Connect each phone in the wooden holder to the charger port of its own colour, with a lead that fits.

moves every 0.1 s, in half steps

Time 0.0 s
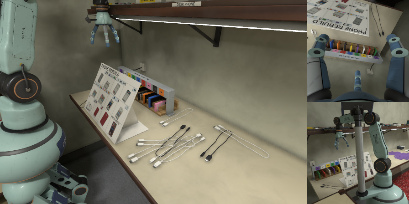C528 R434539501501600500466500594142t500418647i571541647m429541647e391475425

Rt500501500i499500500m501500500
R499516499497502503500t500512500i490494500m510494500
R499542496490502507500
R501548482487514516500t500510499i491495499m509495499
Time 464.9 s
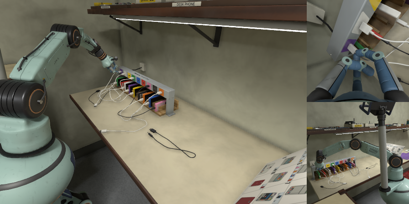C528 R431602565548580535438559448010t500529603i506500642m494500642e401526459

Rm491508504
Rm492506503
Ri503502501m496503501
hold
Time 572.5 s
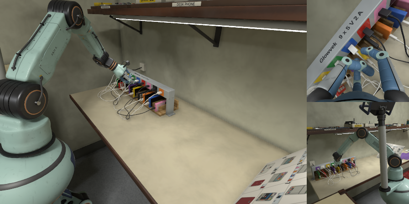C528 R467602518574566516457564437030t500529603i514508647m479510646e413504443

hold
Rm504499500
hold
hold
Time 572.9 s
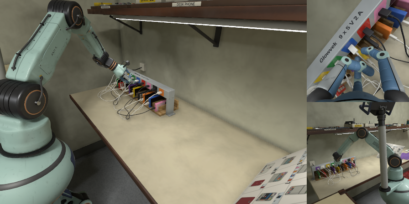C528 R467602518574566516457564437026t500529603i515509646m484508646e413504443

R490484499
R479468499
R472460495
R470458488
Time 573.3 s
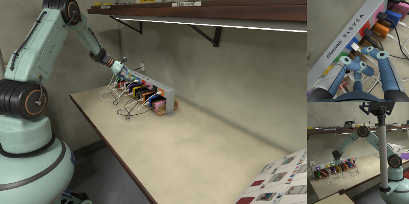C528 R464597518574565516457564437026t500529603i515509646m485508646e411500441

R466458478506500503500
R464458468513500510500
R463458458520500517500
R463460447526502522500
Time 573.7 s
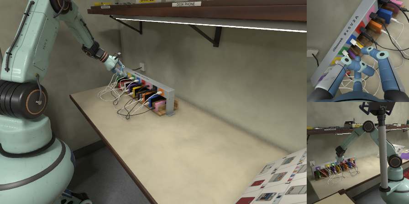C528 R455587510568569524452567444026t500529603i515509646m485508646e408490430

R462462435527502524500
R462466427527500524500
R461470423523500520500
R462472421517500514500
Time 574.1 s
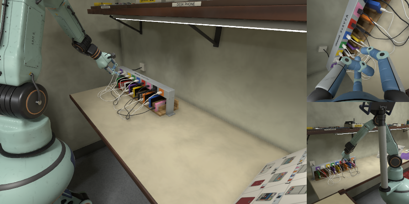C528 R446580495557573538441569457026t500529603i515509646m485508646e406478409

R469478431510500510500
R480484446
R490492470
hold
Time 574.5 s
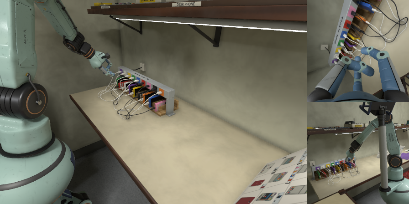C528 R442577485555573540439568459026t500529603i515509646m485508646e404473395

hold
hold
R500500500
B500497500
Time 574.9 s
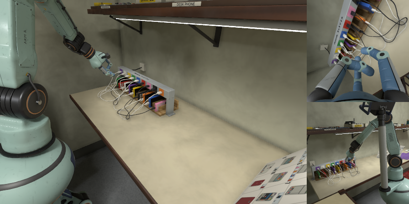C528 R442577485555573540439568459026t500529603i515509646m485508646e404473395

B500492500
B500485500
B500480500
B500475500
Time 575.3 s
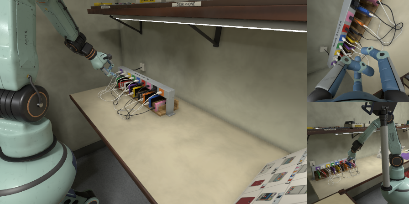C528 R446577480555573540439568459026t500529603i515509646m485508646e408473391

B500471500
B500467499
B501465499
B501464500
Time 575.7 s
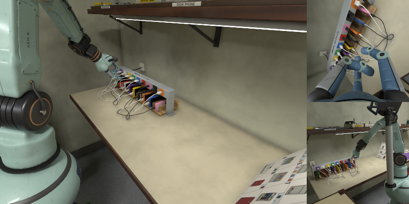C528 R456577469555573540439568459026t500529603i515509646m485508646e416473380

B500465500
B500466500
B500468500
B500471500
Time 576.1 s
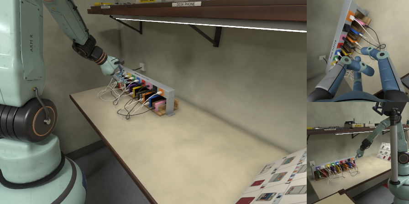C528 R464577458555573540439568459026t500529603i515509646m485508646e426473369

B500475499
B500479499
B500484500
B500490500
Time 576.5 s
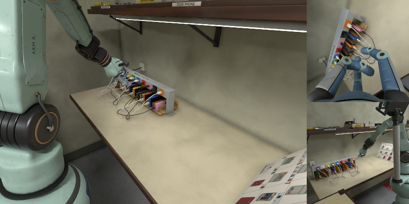C528 R470577450555573540439568459026t500529603i515509646m485508646e431473361

hold
hold
hold
hold
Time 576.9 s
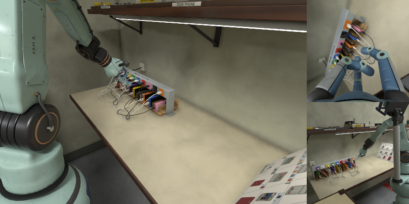C528 R470577451555573540439568459026t500529603i515509646m485508646e432473361

hold
R521494481500496500500t500487521i501500500m499501500
R545486463500492500500t500453541i511506500m489507500
R567480443501490501500t500437538i522512500m479513500
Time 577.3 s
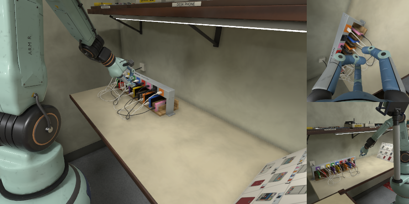C528 R475575447554573541440568458019t500513626i517510647m482510646e432472356

R580476430503490500500t500439521i526515500m474515500
R584472423501490496500t500462505
R584472420501490493500
R581472417500492492500t500494500
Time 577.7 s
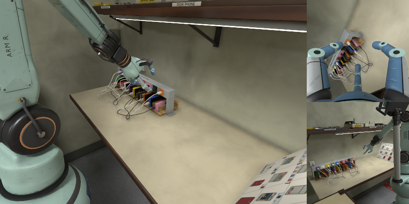C528 R495569428552571547446570453082t500451646i542524647m457525646e428470342

R580474416500492489500
R580474416500494489500
R578474414497494489500
R575474414496496487500
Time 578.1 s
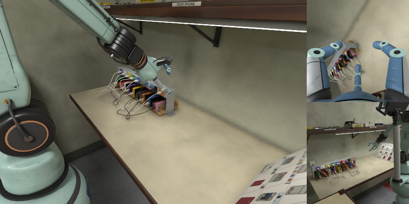C528 R511564410554568550454573450084t500450647i543525646m457525646e420470338

R574474410494496486500
R572474409494494486500
R574474407494492486500
R572474406494492486500
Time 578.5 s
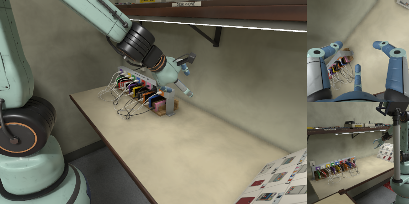C528 R527558390558564551465575444084t500450647i543525646m457525646e419470343

R571474404491492486500
R567476403491490486500
R567476400491488486500
R564478400491486486500
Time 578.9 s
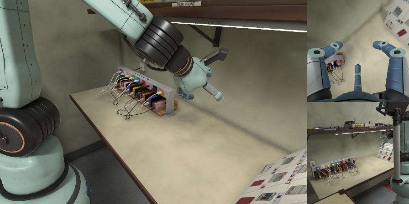C528 R540553371559562552476575438084t500450647i543525646m457525646e428470346

R562478402494486486500
R562478399494484486500
R561480395493482485500
R557482396491480483500
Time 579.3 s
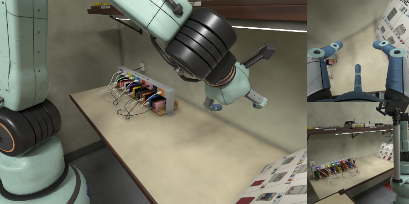C528 R553549349558559556492573432084t500450647i543525646m457525646e444473341

R555482395491478483500
R554484393491478483500
R554488393490476482500
R552492392488476480500
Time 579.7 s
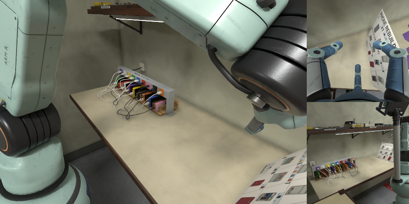C528 R566545323554556563516567427084t500450647i543525646m457525646e460479328

R554496393488474480500
R558504397487474479500
R565514404486474478500
R578530434487476479500
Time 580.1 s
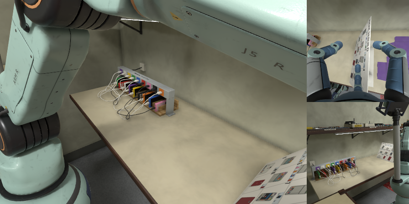C528 R579547302549555568540555427084t500450647i543525646m457525646e476493311

R586548466490476482500
R576554505494480486500
R560552530497486492500
R541538535499492496500
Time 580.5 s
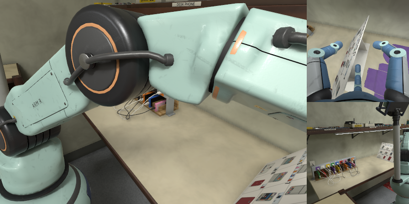C528 R594558304543554572554549431084t500450647i543525646m457525646e491513303

R526526528500494497500
R514514514
R506506506
hold
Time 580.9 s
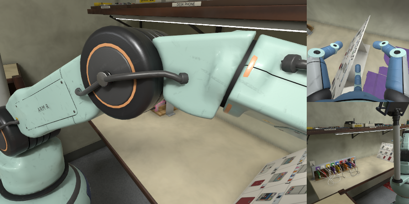C528 R596561306542554573556548433084t500450647i543525646m457525646e495518303

hold
hold
hold
R497514506
R496526513
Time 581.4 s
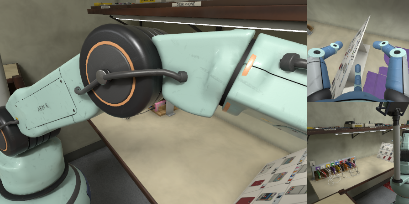C528 R596562307542554573556548432084t500450647i543525646m457525646e494517303

R493536518
R492540520
R493538518
R493530516
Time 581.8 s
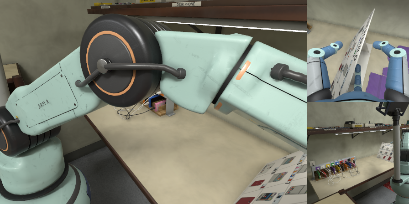C528 R594570311542554573556548433084t500450647i543525646m457525646e494515306

R496518510
hold
hold
hold
R500500500501500501500t500505500i496498500m504497500
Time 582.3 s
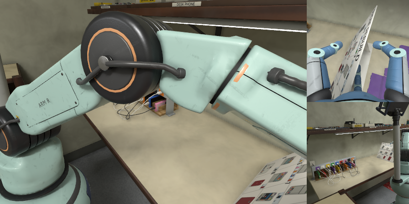C528 R594572312542554573556548433083t500450647i543525646m457525646e494514307

hold
Rt500505500i496498500m504498500
Rt500505500i496498500m504498500
Rt500505500i496498500m504498500
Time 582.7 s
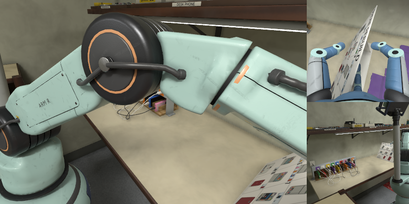C528 R594572312542554573556549433071t500457647i538522647m462522646e494515306

Rt500505500i496497500m504498500
Rt500505500i496497500m504498500
Rt500505500i496497500m504498500
Rt500506500i496498500m504498500
